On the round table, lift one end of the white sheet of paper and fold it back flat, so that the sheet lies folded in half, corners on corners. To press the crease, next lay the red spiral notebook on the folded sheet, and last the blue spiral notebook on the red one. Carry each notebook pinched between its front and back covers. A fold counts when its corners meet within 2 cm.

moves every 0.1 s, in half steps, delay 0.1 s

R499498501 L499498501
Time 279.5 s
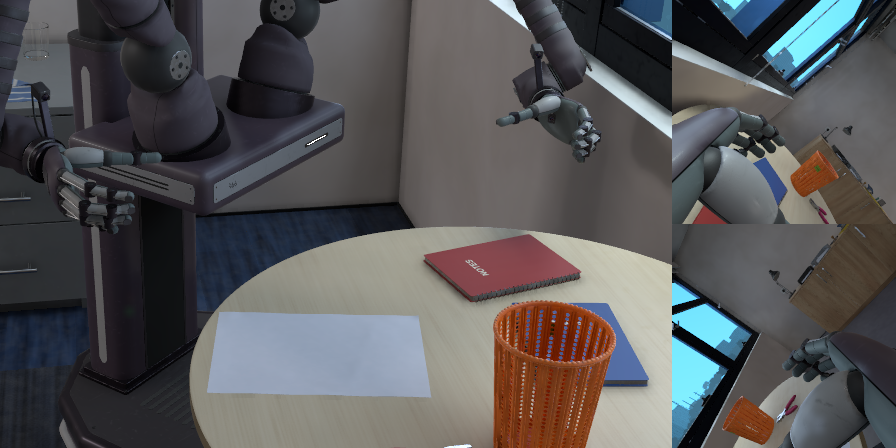C526 R443654594599501487487504401114t515476637i521609641m504609641r487610636l472611618e405573655 L591664679444503417417504556114t515524637i521391641m504391641r487390636l472389618e560597778

Rm500498500
Ri498500500m500476498r500488501l500497502
Ri496500500m501443479r501451491l498472508
Ri495500500m502434452r502429464l501433494
Ri496500500m502455446r504440438l505425460
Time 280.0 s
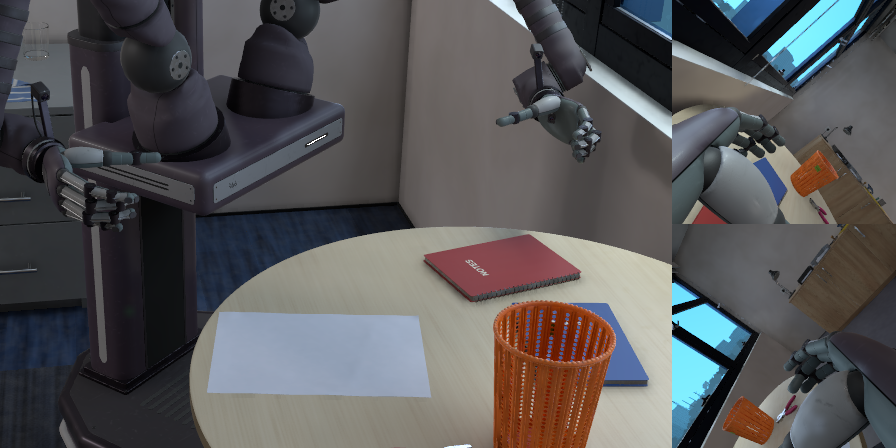C526 R443654594599501487487505401097t515476637i518609641m505566629r488576633l471593625e405573655 L591664679444503417417503556114t515524637i521391641m504391641r487390636l472389618e560597778

Rm502482463r503471451l507454439
Rr502494476l504487455
Rm500499495r500499492l502502480
Rr500501494l501502494
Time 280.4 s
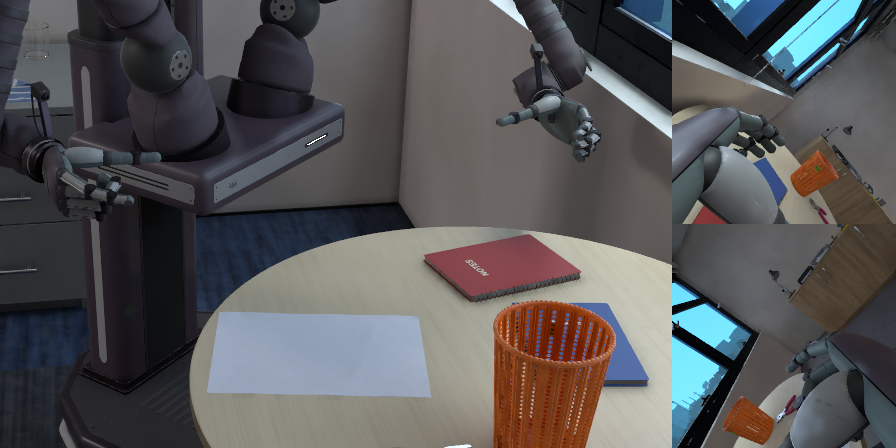C526 R443654594599501487487505401082t515475637i515609641m507535581r491531575l477530566e405573655 L591664679444503417417503556114t515524637i521391641m504391641r487390636l472389618e560597778

Rr500501495 Lt508495502i500496499m500499500
Lt538472503i502482494m500491500r500495499l500499500
Lt566435490i503471487m500467495r498482496l497494496
Lt561403466i505460475m500458490r497466489l494487491
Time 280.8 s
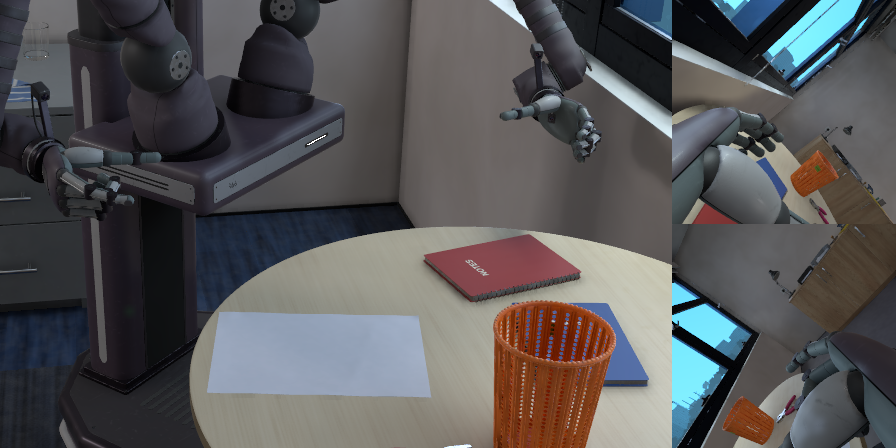C526 R443654594599501487487505401082t515475637i515609641m506535580r491532571l478532563e405573655 L591664679444503417417503556107t555497640i523373635m504378641r487383635l472389618e560597778

Lt518392447i504474482m500454478r496463483l489479483
Lt483421456i502487490m500475484r496473484l489479481
Lt474459477i501492492m500487489r498486489
Lt485487493m500494494r499492492l497493492
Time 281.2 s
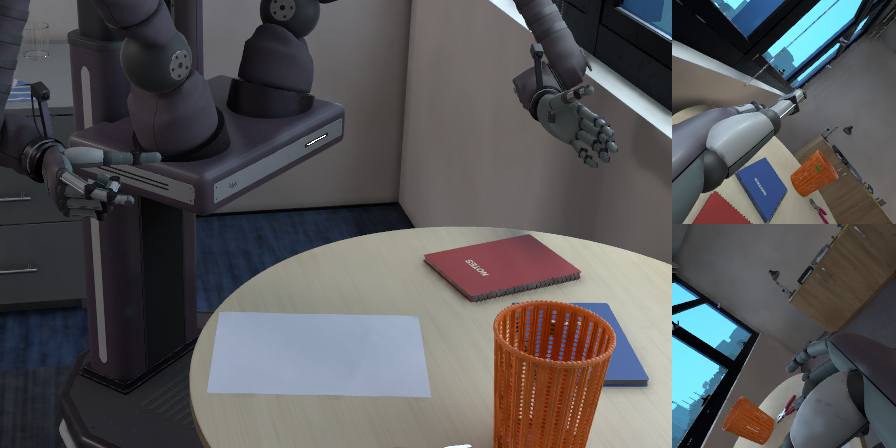C526 R443654594599501487487505401082t515475637i515609641m506535580r491532570l478532563e405573655 L592664679444503417417503556035t574391587i526347617m504334621r483345618l461370603e560597778

Rt500501500i500499500 Lt491495498r499495495l499495494
R508504500494494505500t500503501i500496501m500500499r500500499 L486504499503504492500t494497499l499497496
R527514497484486512500t500509503i500490501m500500497r500500497l500500498 L463514495507508481500l499497496
R540522493475478520500t500505502i500497500m501500500r500500499l500499500 L444520489511514468500t499499499
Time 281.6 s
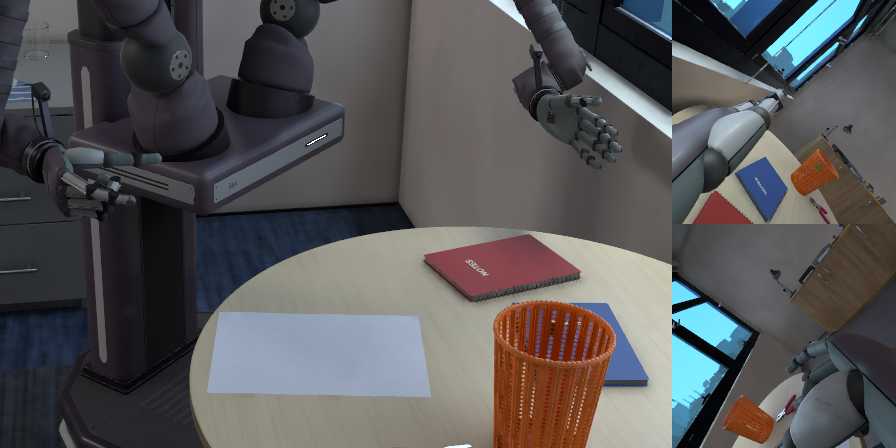C526 R444655594599503490490501401076t515479638i515605641m506535579r491532569l478532562e405573654 L590665679443506418418506557032t562382583i527341610m504329616r481339611l459367600e559597778

R549526491472474523500t500502501i500501499m500500501r500500501 L431526487513516464500
R550526493471474524500i500502499l500500501 L430526485515518462500
R553526493471474524500t500499500 L428528487515516462500
R551526494469474525500t500503501i500496501 L428526487515518460500
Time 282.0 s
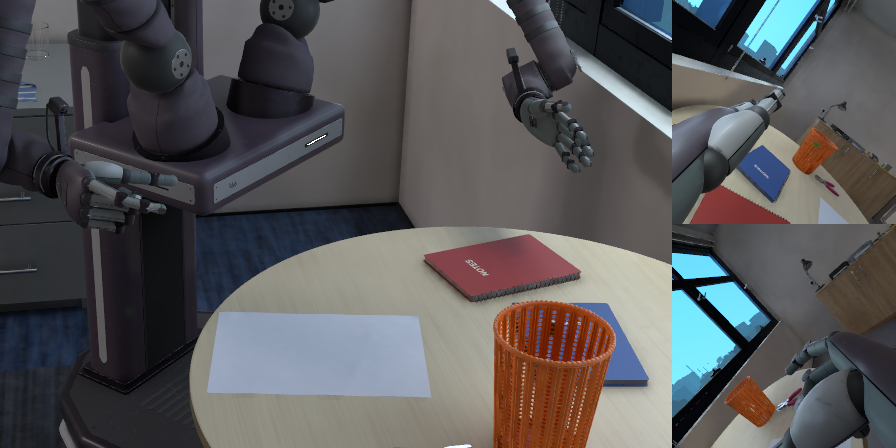C526 R453661593599516503506484401074t515481639i515604640m506535580r491532570l478532563e405577649 L578670677439525425427518566031t561382583i527341610m504329616r481339611l459367600e557594776

R553524493469474525500t500511503i500490502m500500497r500500497l500500498 L428526487515518460500
R551526494470474527500t500504501i500495500m501500500r500500499l499500500 L428526487516518461500
R553524493470474527500t500512503i500487501m500500498r500500498l500500498 L428526487515516462500
R553524493472472526500t500497499i500503499m500500502r500500502l500500501 L427526485515516462500
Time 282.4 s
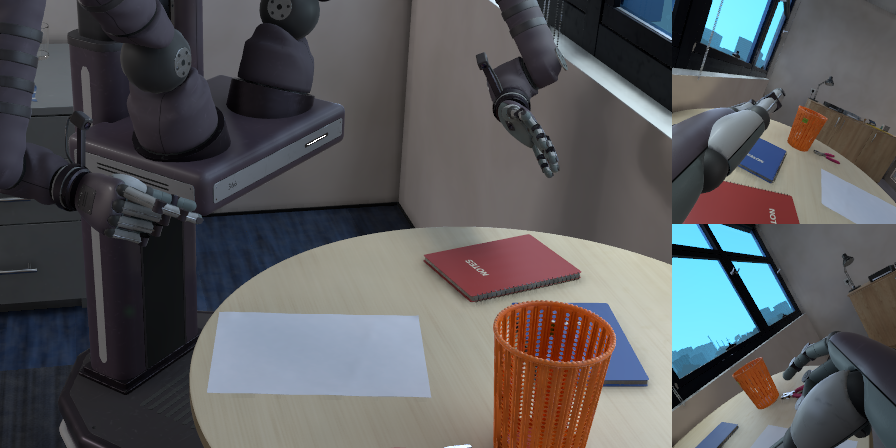C526 R461666592593533514524470408062t515489642i515595641m507535579r491532569l478532562e406579645 L566676675440545434439528574031t561382583i527341610m504329616r481339611l459367600e554589774

R554526494471472524500t500506501i500493500m500500499r499500500l500500499 L427528485515518462500
R553526495471472524500t500495497i500503498m500500502r500500502l500500501 L427526485516518461500
R554524497469474525500t500497498i500499499m500500501l500500501 L426526486515518460500
R554524497469474525500t500497498 L426528486513516461500
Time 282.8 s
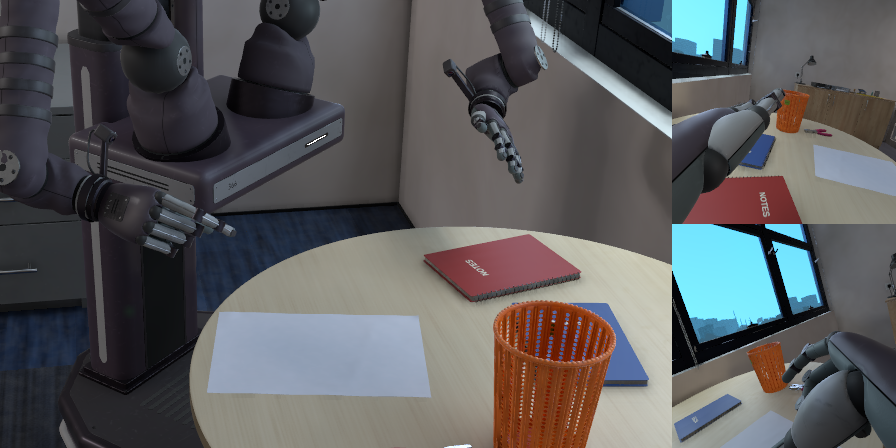C526 R470672591584549522544460419061t515489640i515594640m507535580r491532570l478532562e409580642 L554682673446563444454533582031t561382583i527341610m504329616r481339611l459367600e550585771

R554524497469474525500i500497500 L424528485513516461500
R555526496469474525500t500509502i500488500m500500498r500500498l500500499 L424528485515518462500
R555524496469474525500t500504500i500496500m500500499r500500499l500500499 L424528485516518461500
R555524496469474525500t500512501i500490500m500500497r500500498l500500498 L423528486515518462500
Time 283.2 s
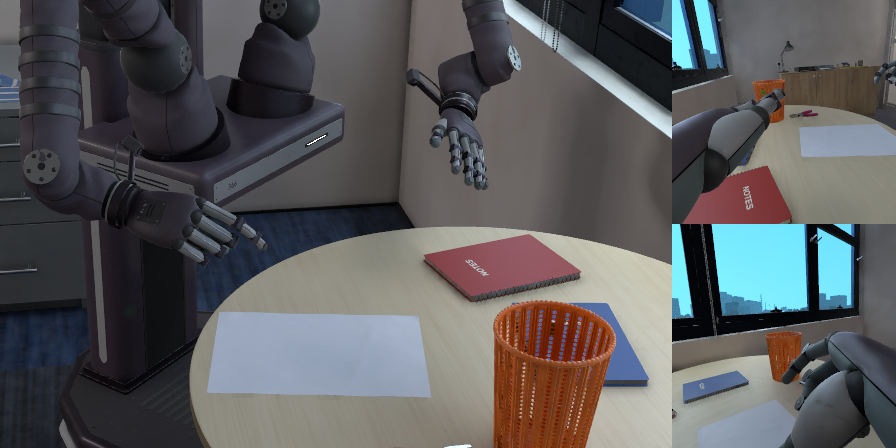C526 R478677590574563524559456433054t515492641i515586641m507535579r491532569l478532562e412581640 L543687671456577453468535588031t561382583i527341610m504329616r481339611l459367600e547583769

R555526498470474527500t500499499i500503500m500500501r500500501l500500501 L423528486515516462500
R555526498470474527500t500500499i500501500 L424530488515516462500
R557526500471474524500t500495499i500502500 L424530488515516462500
R557524500471472524500t500502499m500500501 L423530486515518460500
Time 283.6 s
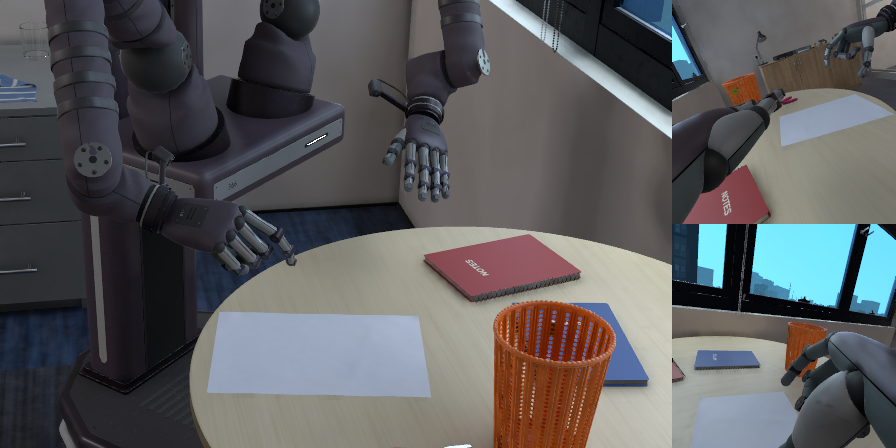C526 R488683589558579522577457453051t515494640i515587641m507535579r491532570l478532563e417582638 L530694669472590465487532594031t561382583i527341610m504329616r481339611l459367600e543580763

R555526501469472525500t499500500i500499500 L421530485513518461500e459484437
R555526501469474525500t500508501i500491500m500500499r500500499l500500499 L421532485513518461500e433474417
R555528501469474525500t500505500i500497500m500500501r500499500l500499500 L423532486515518462500e406468402
R555528501469474525500t500503500i500497500m500500501l500499500 L440524490511514468500e411472419
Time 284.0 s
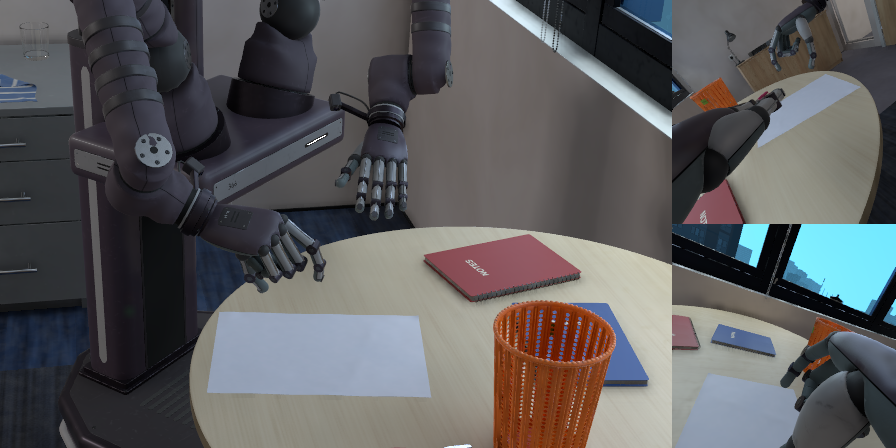C526 R496689588542589516589463473043t515500640i515580641m507535579r491532569l478532562e423582636 L517700666490596475503526597031t561382583i527341610m504329616r481339611l459367600e533576751

R555528501469474525500t500501499m500500501r500500501l500500501 L465512494
R557526500469474525500t500503500i500498500l500501500
R557528503470474527500 L497500503500500497500
R545520502476478521500t500501500i500498500
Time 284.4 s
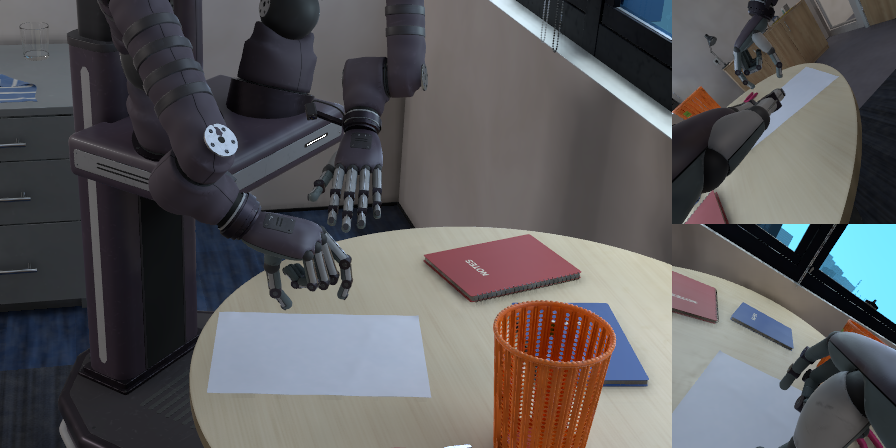C526 R505694587526596505596474494040t515502640i515580641m507535580r491532570l478532563e430583634 L513702666498597478509523597031t561382583i527341610m504329616r481339611l459367600e526574745

R525512501t500506500i500492499m500500498r500500498l500500498
R508502500t500502500i499500500m500500499r500500499l500499500
Rt500504500i500495499m500500499l500500499
Rt500498500i500504501m500500501r500500501l500500501
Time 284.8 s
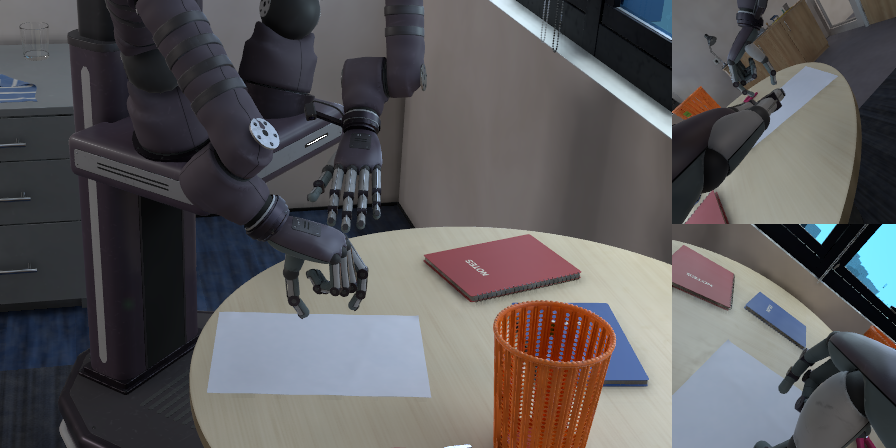C526 R508696587521598501598479501035t515506640i515576640m507535579r491532569l478531562e434583634 L513702666498597478509522597031t561382583i527341610m504329616r481339611l459367600e525574745

Ri500503500
hold
hold
R498496504 L500496503
hold
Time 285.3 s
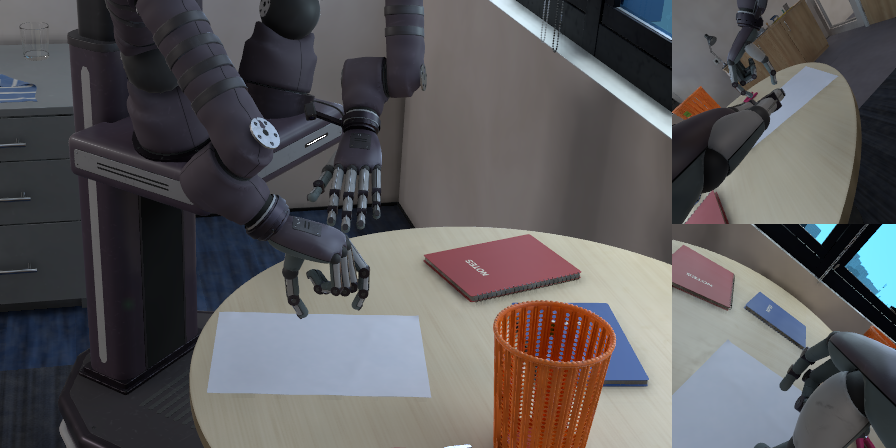C526 R508696587521598501598479500038t515504640i515579640m507535580r491532570l478532562e434583634 L513702666498597478509522597031t561382583i527341610m504329616r481339611l459367600e525574745

hold
hold
R500500503499500501500
R500520503499500511500
R500540503499500523500
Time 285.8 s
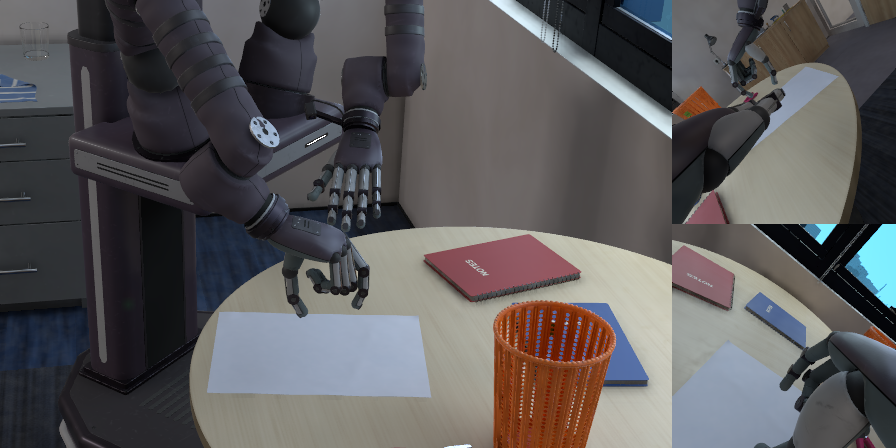C526 R508696587520598500598480500038t515504640i515579640m507535580r491532570l478532562e434583634 L513701666498597478509522597031t561382583i527341610m504329616r481339611l459367600e525574745

R500554503499498528500
R501556501499498528500
R500550503498500521500
R501542501499500514500
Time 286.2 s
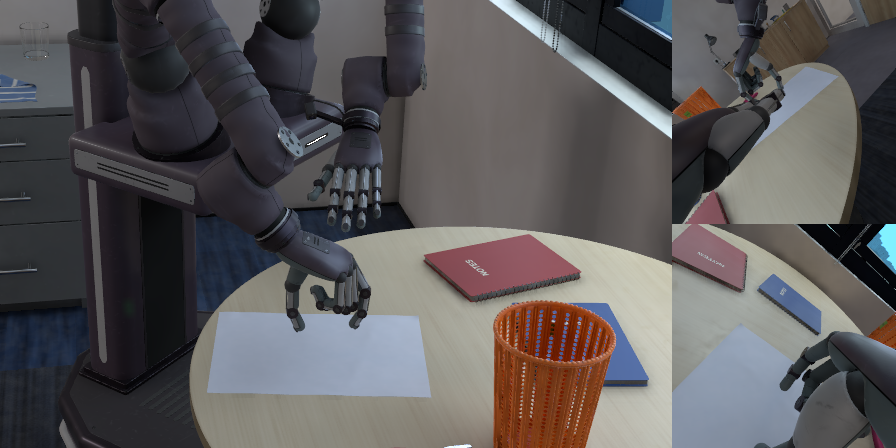C526 R507704587507600501600493501038t515504640i515579640m507535580r491532570l478532562e440585633 L513701666498597478509522597031t561382583i527341610m504329616r481339611l459367600e525574745

R500534503498500507500
R499530501
hold
R500508503
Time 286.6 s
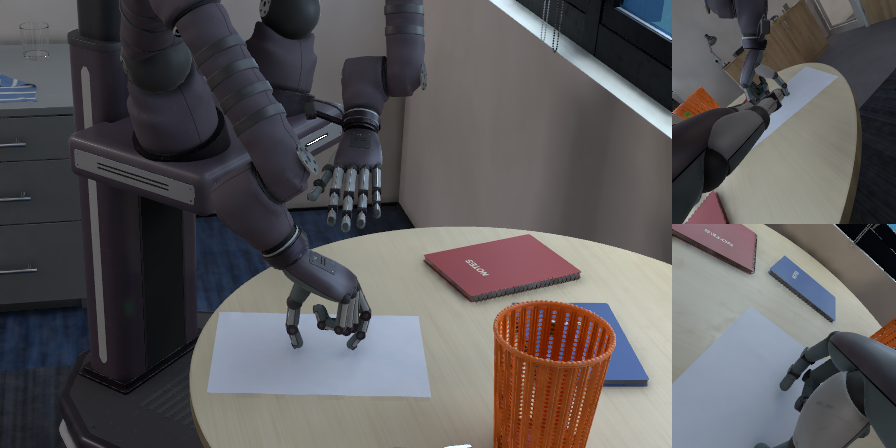C526 R507711587501600500600499501038t515504640i515579640m507535580r491532570l478532562e445588630 L513701666498597478509522597031t561382583i527341610m504329616r481339611l459367600e525574745

Rt499500500
L500500503
hold
Rt499501500
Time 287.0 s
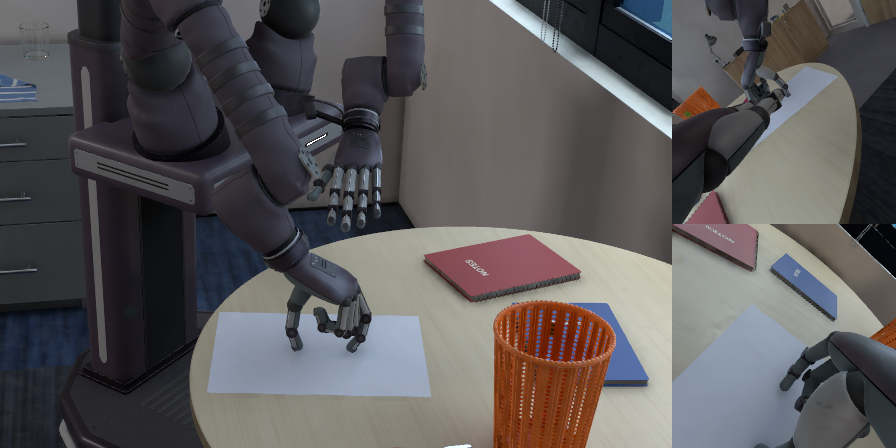C526 R507711587500600500600500501038t515503640i515579640m507535580r491532570l478532562e445588630 L513702666498597478509522597031t561382583i527341610m504329616r481339611l459367600e525574745

R484504503500502500500 L498504489e494504484
R462504505500506500500t499502500i501501501 L495516464e478514452
R439504504501508499500 L493528442e461522424
R425504503501510499500 L491534427e451528410
R419504503500512500500t500503500i500494499m500500499r500500499l500500499 L491536425e444532408
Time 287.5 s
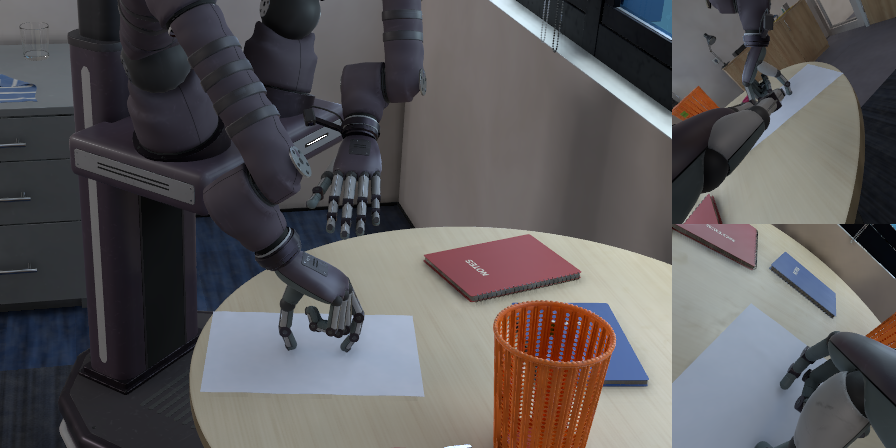C526 R503711587501600500600499499037t515506640i515582641m507535580r491532570l478532562e442587631 L513704661498597478509522597031t561382583i527341610m504329616r481339611l459367600e522576739

R419504506500512500500t501507500i500489498m500500496r500500496l500500497 L491536425e445536415
R433504507500510500500t501510500i500486498 L492536426e458542424
R457504506t501491501i500504501m500500501r500500501l500500501 L492534426
Rt500485501 L494534425
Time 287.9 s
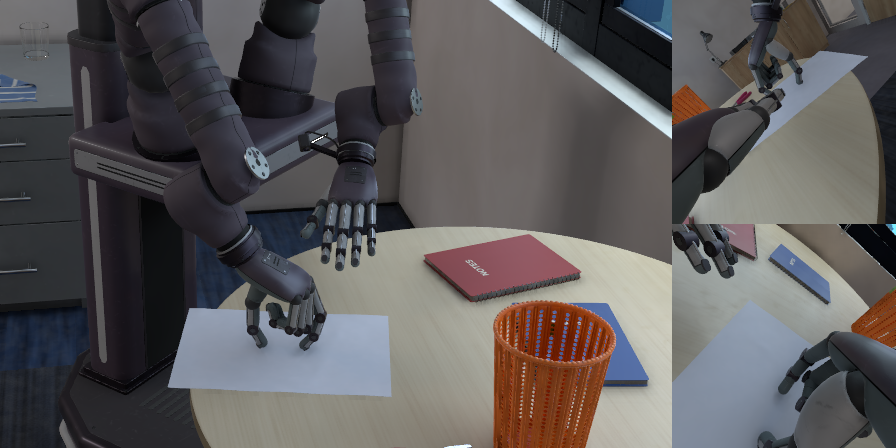C526 R490711588501600500600499492019t515519639i515570639m507535577r491532567l478532560e434584633 L511711647498598478509522597031t561382583i527341610m504329616r481339611l459367600e513584722

Rt500481500r500500503 L491536425
R494504503t500485500i500502500l500500501 L493530439
Rt500489500 L493518463
Ri500499500
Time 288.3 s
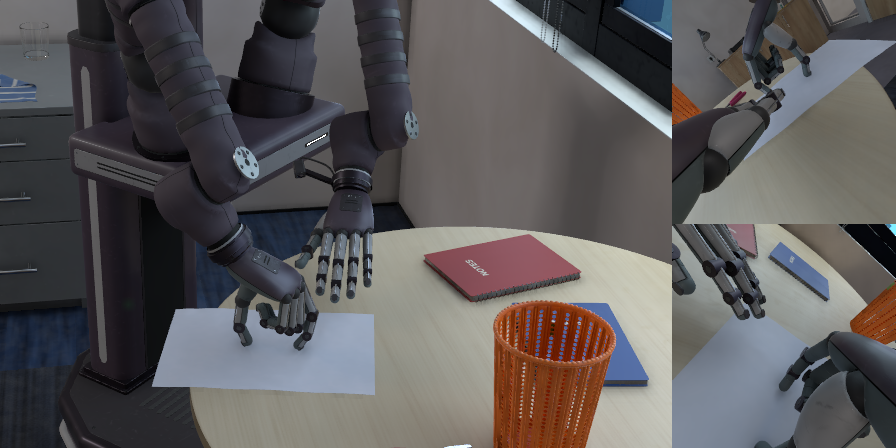C526 R489711588501600500600499491039t515503639i515578640m507535580r491532570l478532562e434584633 L509717635498598478509522597031t561382583i527341610m504329616r481339611l459367600e511591715

Rt500505500i500493499m500500499r500500499l500500499
Rt500516500i500485498m500500496r500500496l500500497
Rt501524499i501479495
Rt500519499i501487497m500500496r500500496l500501497 L500500500
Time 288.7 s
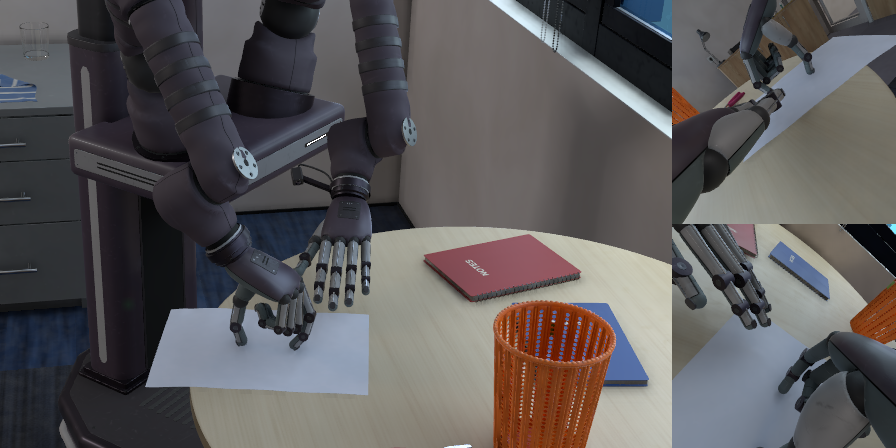C526 R488711588500600500600500491031t515505640i515568639m507535577r491532567l478532561e434584633 L509718634498597478509522597031t561382583i527341610m504329616r481339611l459367600e511591714

Rt500495500i500515502m500500504r500500504l500500503 L496510498500498500500e484508488
Rt500485500i499521504l500500503 L492520494500496500500e467514476
R500502503t500483501i499517503m500500504r500500504 L490518495e466514477
Rt500486500 Le479508486
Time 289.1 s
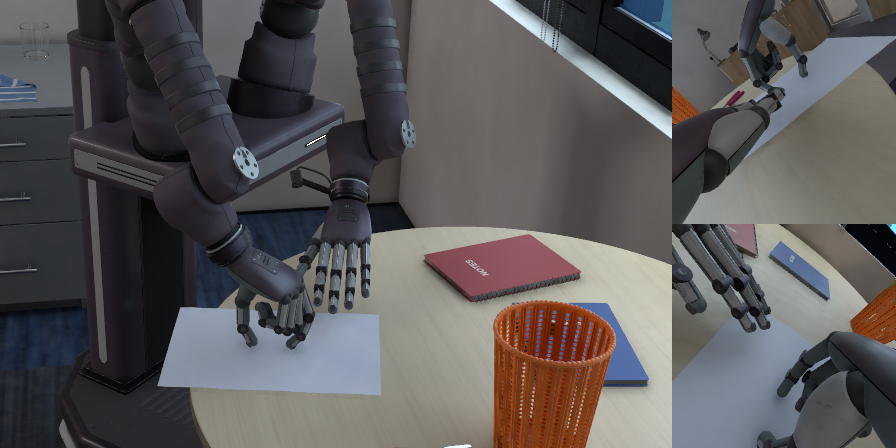C526 R489711588500600500600500491032t515508639i515577640m507535580r491532570l478532562e434584633 L508720633498598478507522597031t561382583i527341610m504329616r481339611l459367600e507593712

Rt499490500
Ri500502501
R500498503500500500500
Rt500498500i500503501
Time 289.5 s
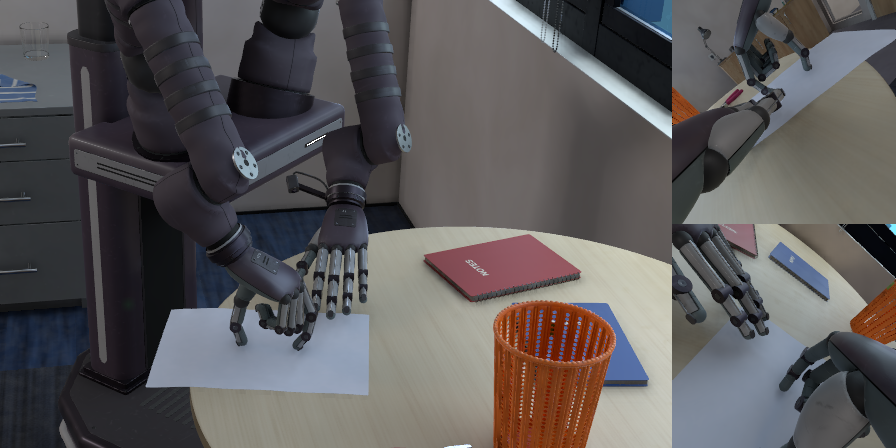C526 R488711588501600500600499491043t515499639i515578641m507535580r491532570l478532562e434584633 L508721632498597478507522597031t561382583i527341610m504329616r481339611l459367600e506593711

Rt500502500
Rt500506500
Rt500506500
Rt500502500i499505500
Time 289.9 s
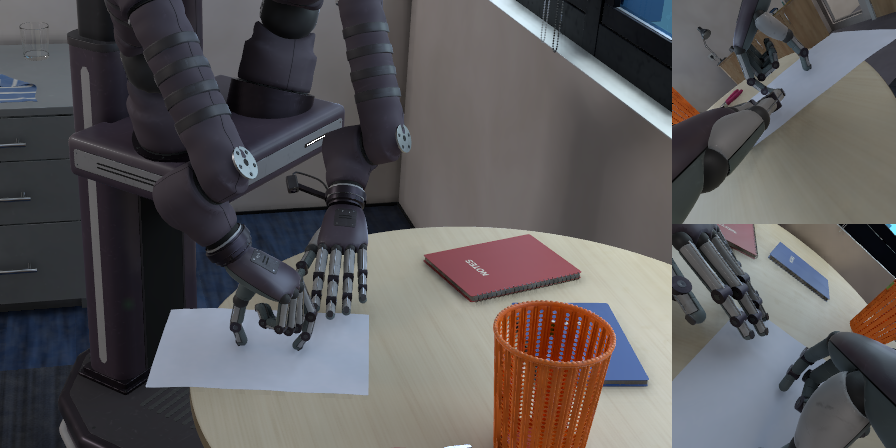C526 R488711588501600500600499491039t515502639i515579641m507535580r491532570l478532562e434584633 L508721632498597478507522597031t561382583i527341610m504329616r481339611l459367600e506593711

Ri499506500 L496506498500498500500
R500498503 L493518495500496500500e478516482
R499488501 L489528491500494500500e458524471
R499472501 L488532489500494500500e452528468
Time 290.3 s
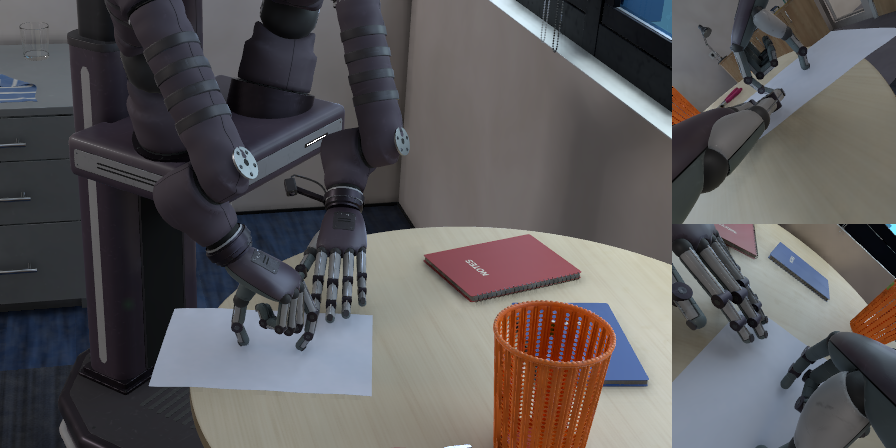C526 R488711588501600500600499491042t515503639i514584641m507535580r491532570l478532562e434584633 L507723632499598478505522597031t561382583i527341610m504329616r481339611l459367600e503595709

R480456502t500503500i501495499m500500499r500500499 L488524492e463524474
R456450505500500497500t500508501i501489499m500500497r500501497l500500498 L493514495499496499500e481514485
R430458504499500487500t500502500i500496500m500500501r499500500l500500501 Lm501502503e495508494
R416472503500498476500t500506500i500494500m500500499r500500499l500500499 Lm501503503
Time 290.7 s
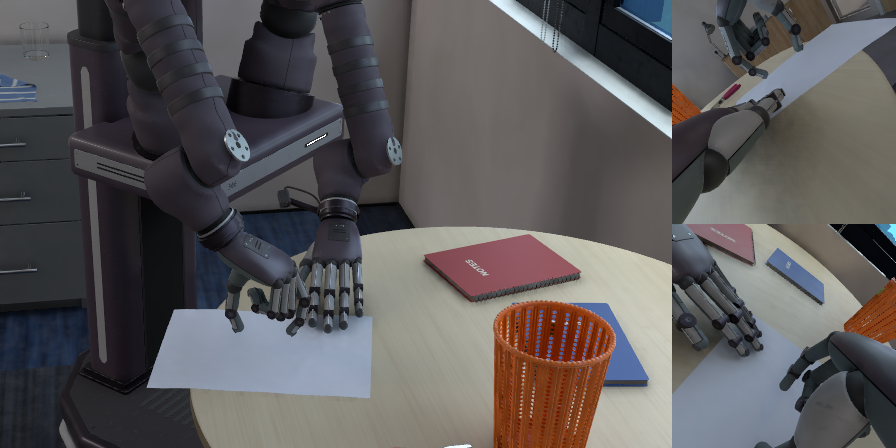C526 R484705588501600500600499491034t515507640i515577640m507535578r491533568l478532561e432580637 L506726630499597477503523597033t561382583i527341610m504327613r481338611l459367600e499597706

R412486504499498466500t500495500i500501501m500500501r500500501l500500501 Lm501503504
R415492504498496459500t500499500i500498500m500500501r500500501 Lm501504505r501501500
R418496504498496453500t500499500 Lm501504505
R418498502497498452500t500506500i500492499m500500499r500499500l500500499 Lm501505505
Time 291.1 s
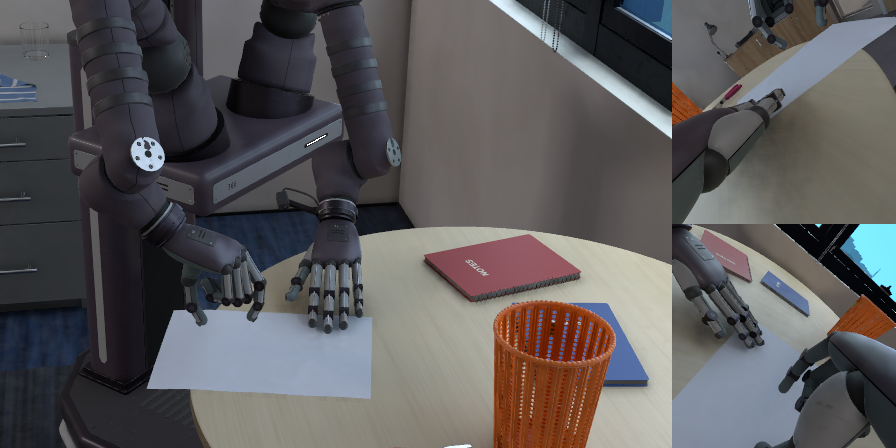C526 R469702589524597499597476494034t515506640i515576641m507535580r491532570l478532562e418581638 L506726630500597476503524597033t561382583i527341610m504327614r482339611l459367600e498598706

R415500502497498452500i500497500m500499500r500500501l500500501 Lm500505506
R416502503498498453500t501509499i501492498m500500499r500500499l500500499 Lm500506506
R418504504498496453500t500498500i500500501 Lr499499500
R422506503499496455500t500501500i500498501m500500501r500500501l500500501 Lm500506507
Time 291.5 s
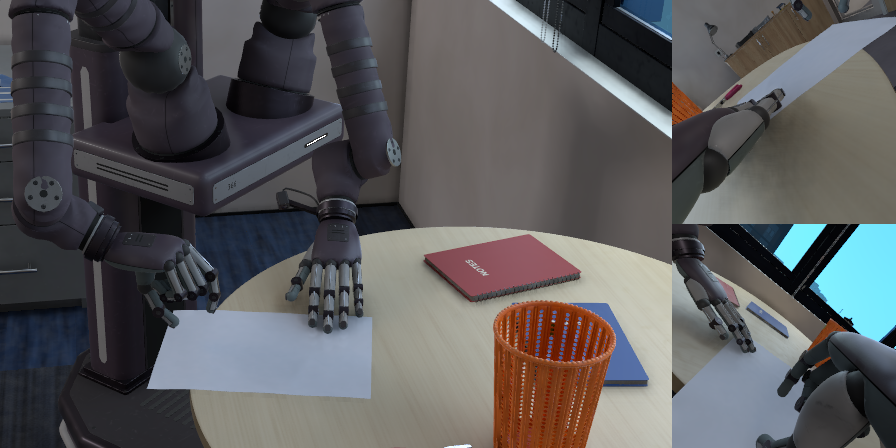C526 R457702589549587497587451496023t515514639i515568639m507535579r491532569l478532562e408590633 L506726630500597476503524597032t561382583i527341610m504328614r482339610l459367600e498598706

R430514504499496455500m500500501r500500501l500500501
R442524504499498455500t500504500i500498500 Lm501506507
R455540503500498452500t500501500i500498500 Lm501507507
R466552504500500452500t500506499i500492498m500500498r500500498l500500499 Lm501507508
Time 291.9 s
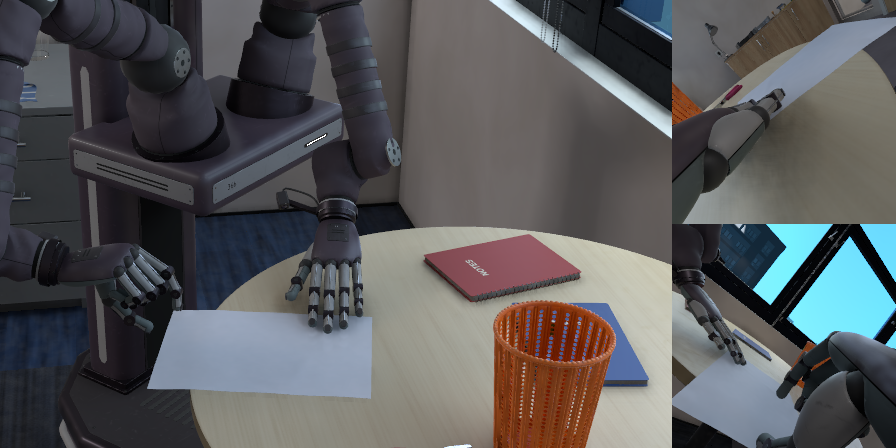C526 R448705590570571497571430498022t515514640i515568641m507535580r491532570l478532563e397604627 L506726630500597476503524597032t561382583i527341610m504328615r481338611l459367600e498598706

R476560503500500452500t500501500i500499500m500501500r501500500l500499500
R484562503499500455500t500508499i501493498m500500499r500500499l500500499 Lm500507508
R489548502499500466500t500501501i500503501m500500501r500500501l500500501
R494528503500500479500t500501500
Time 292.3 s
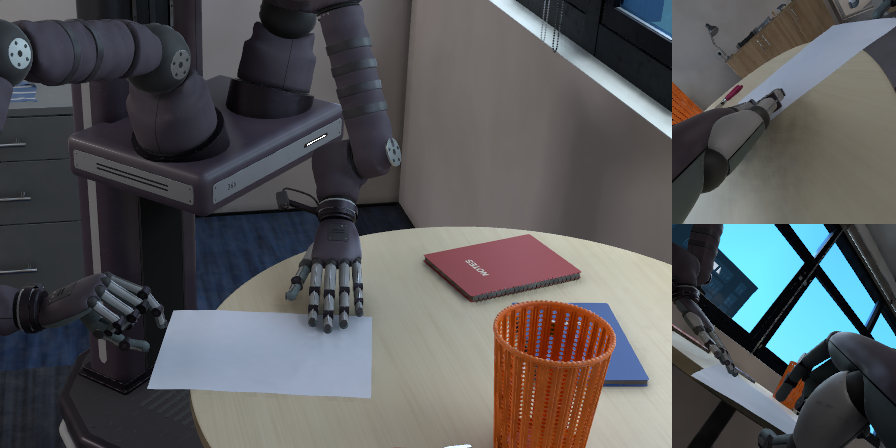C526 R445714590586550497550414498014t515520639i516562640m507535579r491532569l478532562e389627623 L506726630500597476503524597032t561382583i527341610m504329616r481338611l459367600e498598706

Lm500507508
hold
R500498503 Lm501508508
hold
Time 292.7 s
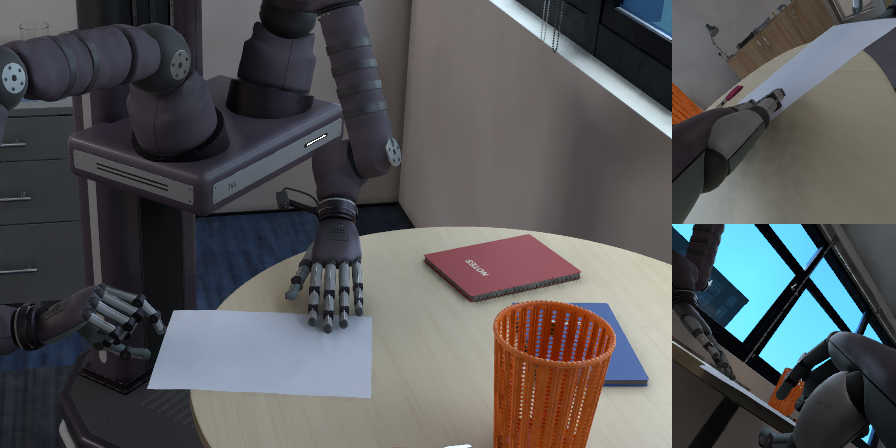C526 R445715590588547497547412499018t515518639i515566641m507535580r491532570l478532563e388631623 L506726630500597475503525597032t561382583i527341610m504329616r481338611l459367600e498598706

R504498502t500501500i500498499
R516498499t500505499i500494498m500500498r500500499l500500498
R528500499500500497500t499500500i500499500m500500501r500500501l500500499
R537502496500500494500t500503500i500497500m500500499r500500499 Lm500508508
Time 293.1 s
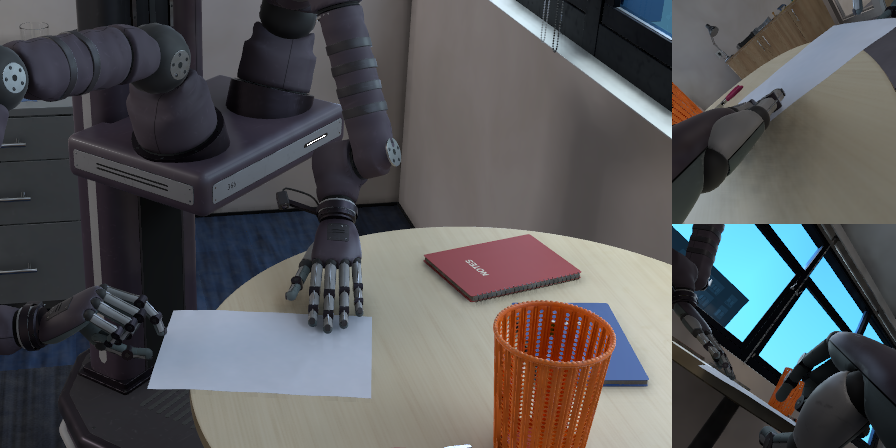C526 R447715589589546497546411499013t515521639i515562640m507535579r491532570l478532562e389631622 L506726630500597476503524597032t561382583i527341610m504329616r481338611l459367600e498598706

R540502496499502493500t500503501i500498501m500500501r500500501l500500501
R540502496499502493500t500503500i500497500r500500499l500500501
R536500497t500501500i500500501r500500501
R524500500t500502499i500498499r500500499
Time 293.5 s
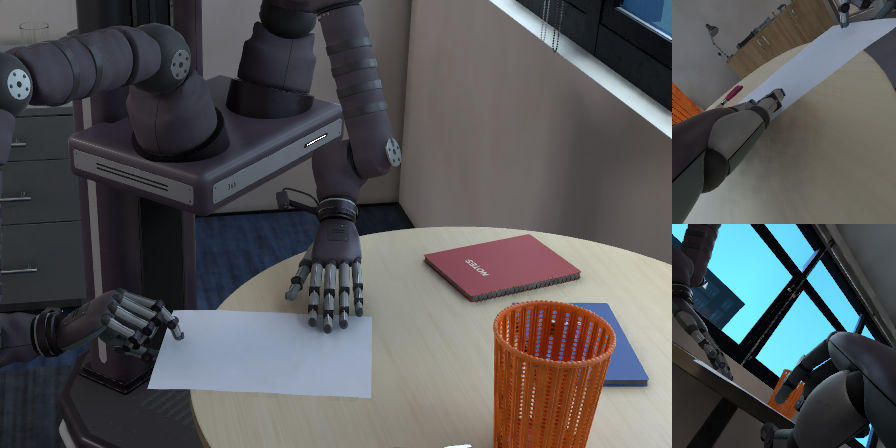C526 R454715588590543496543410498010t515523639i515561640m507535579r491532570l478532563e390633621 L506726630500597476503524597032t561382583i527341610m504329616r481338611l459367600e498598706

Rt500501500i500499500r500500501
Rt500502500i500497499r500500499
Rt500499501i500500501r500500501
Rt500504500i500496500 Lm500508509
Rt500504500
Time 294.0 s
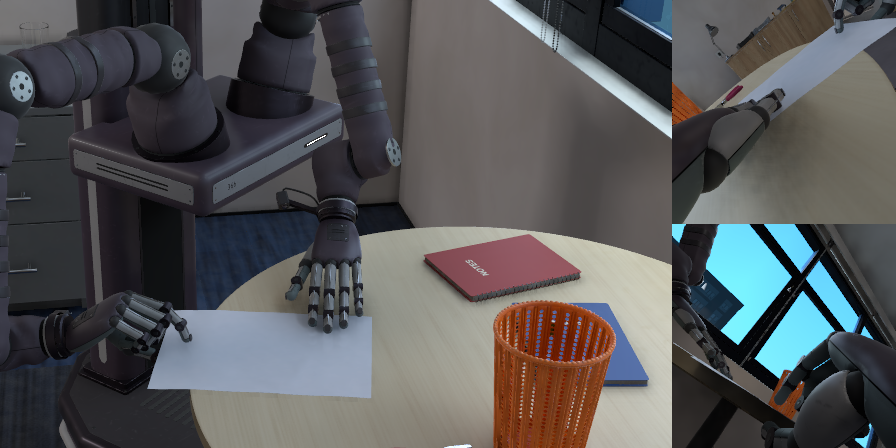C526 R455716588590543496543410498008t515524640i515560641m507535579r491532570l478532563e391633621 L506726630500597476503524597032t561382583i527341610m504329616r481338611l459367600e498598706

Rt500505500i500495500
Rt500504500i500496500
Rt500504500i500495500
Rt500504500i500495500
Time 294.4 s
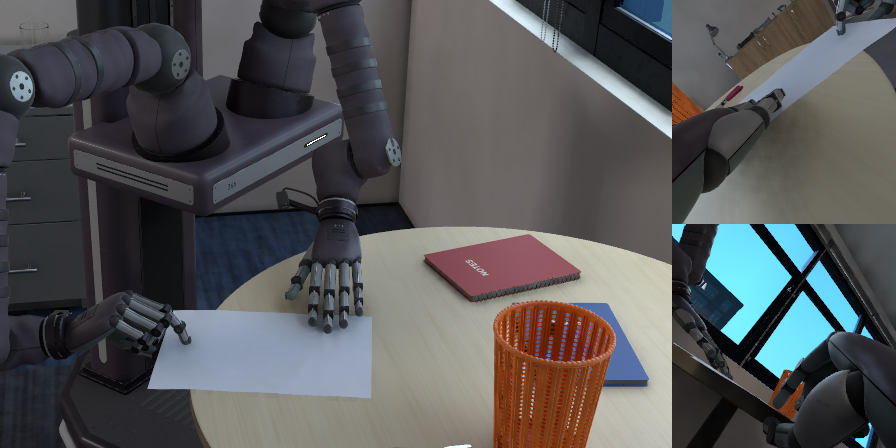C526 R455716588590543496543410498000t515530640i515555641m507535579r491532571l478532563e391633621 L506726630500597475503525597032t561382583i527341610m504329616r481338611l459367600e498598706

Rt500504500i500495500
Rt500504500i500495500
Rt500504500i500495500
Rt500504500i500494500
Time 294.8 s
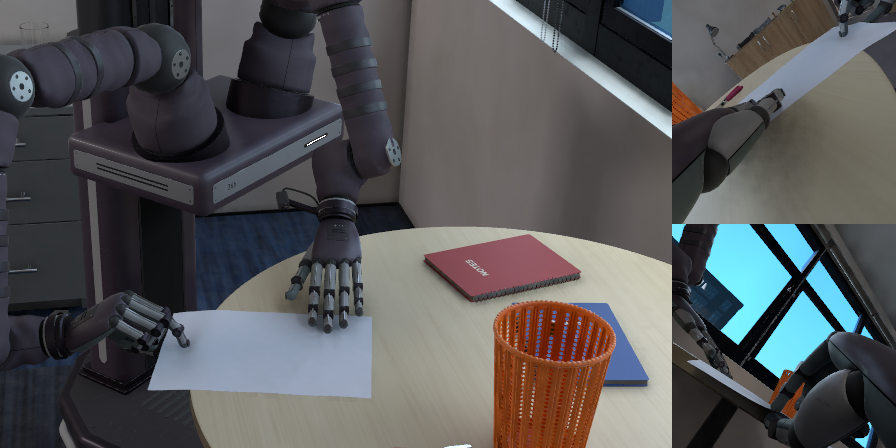C526 R455715588590543496543410498000t515535640i515549641m507535580r491532571l478532563e391633621 L506726630500597475503525597032t561382583i527341610m504329616r481338611l459367600e498598706

Rt499505500i500493499
Rt500506500
Rt500505499i500496498
Rt501507497i502490496r500500499l500500499
Rt501511496i503486494m500500497r500500496l500501497
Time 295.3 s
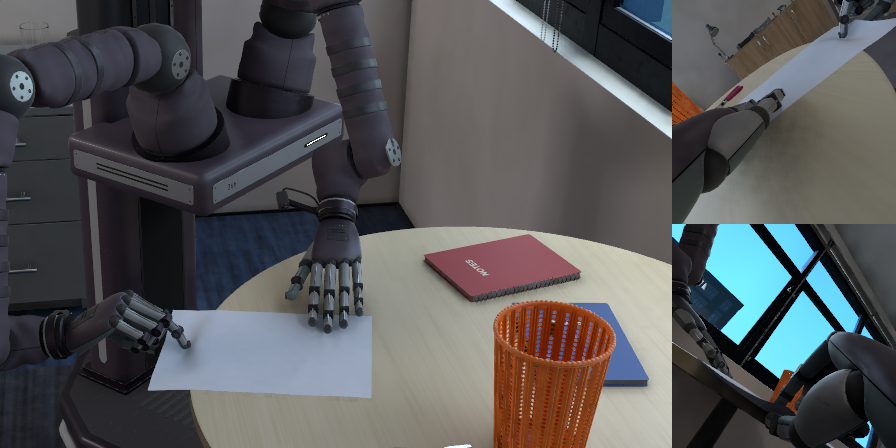C526 R455715588590543496543410498000t515535641i515549642m507535580r491532570l478532563e391633621 L506726630500597475503525597032t561382583i527341610m504329616r481338611l459367600e498598706

Rt501514495i503483493m500500496l500500497
Rm500500496r500500496l500500497
Rm500500496r500501496l500501497
Rm500500496l500501497
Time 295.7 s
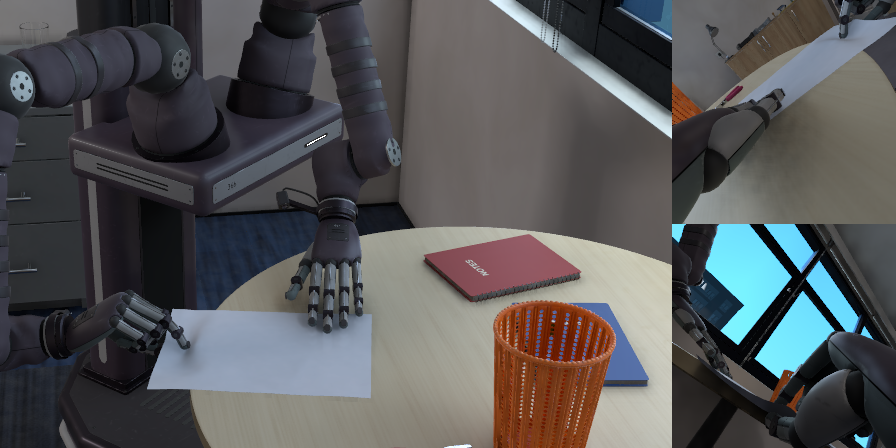C526 R455715588590543496543410498000t515535640i515547642m507535575r491532565l478532559e391633621 L506726630500597475503525597032t561382583i527341610m504329616r481338611l459367600e498598706

Rm500500496r500501497l500501497
Rm500500496r500501497l500501497
Rm500500496r500501497l500501497
Rm500500496r500501497l500501497
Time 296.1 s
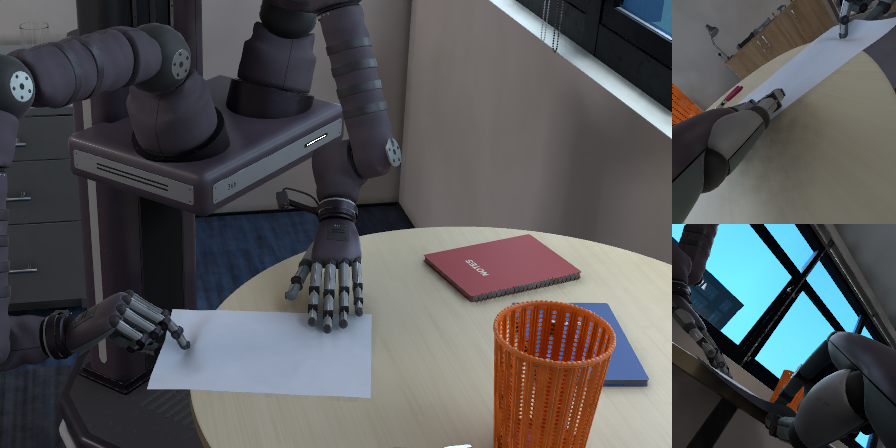C526 R455715588590543496543410498000t515535640i515547642m507536570r491534561l478534555e391634621 L506726630500597475503525597032t561382583i527341610m504329616r481338611l459367600e498598706

R499496501m500501496r500501497
R507476502500500508500r500501498l499501498 Lm500509508
R515448502499500520500m500501498r500502498l499501499
R528428501501500531500
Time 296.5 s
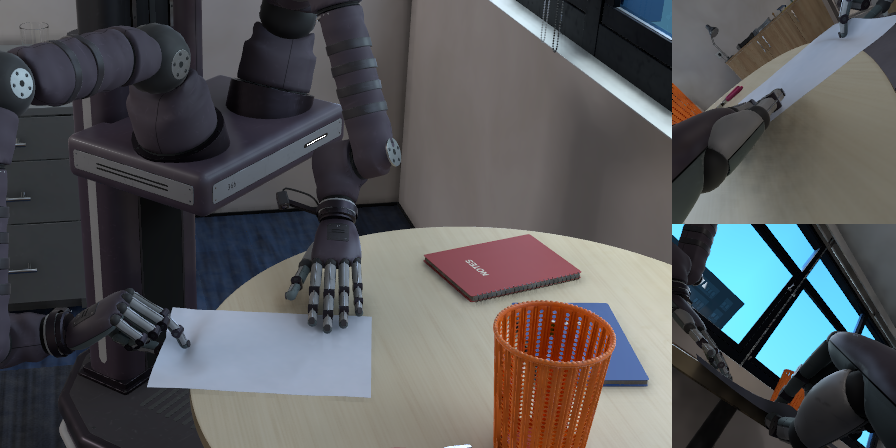C526 R456713588589546496546411498000t515534640i515547642m507537567r491536558l477535552e392628621 L506726629500597475503525597031t561382583i527341610m504330616r481338611l459367600e498598706

R534422502501500537500
R541426503501500543500 Lm500508509
R548428502499498544500
R552434501501498545500 Lm500508509
